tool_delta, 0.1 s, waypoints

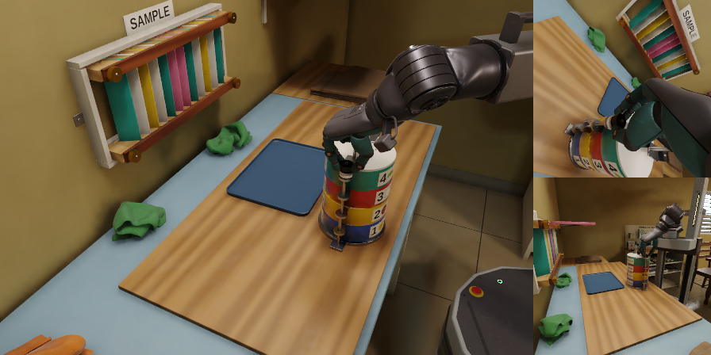R 135 417 621, 14 97 20, -82 0 57, 17, tips 14 31 121, 24 63 122, 5 63 123, -8 29 64, -17 31 56. Base. Camera 640, -1 58 81, 100 2 0

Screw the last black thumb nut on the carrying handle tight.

R499500501500499500485t507517494i498494499m500492497r500501498l501500502 B500500500
